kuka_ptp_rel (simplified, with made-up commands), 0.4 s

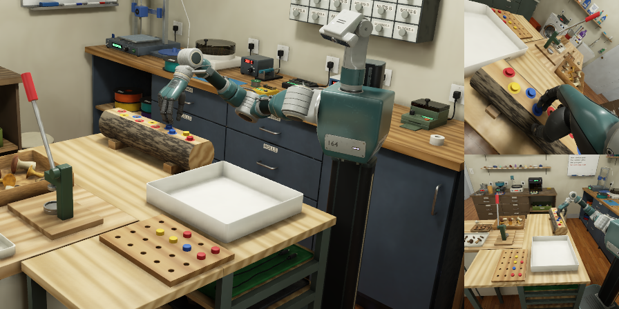R joints 120 133 -77 107 94 -95 -21, 177 -579 149, -1 0 -100, 100 -9 -1, 33, tips 15 23 125, 24 71 125, 7 71 125, -10 41 66, -21 39 59. Torso joints 615. Base. Camera 1965 556 800, -84 -42 -34, -47 88 6

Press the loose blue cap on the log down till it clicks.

PTP_REL {A1 0.64, A2 2.55, A3 -3.46, A4 0.43, A5 -0.91, A6 2.70, A7 -2.23}
GRIP(33.4)
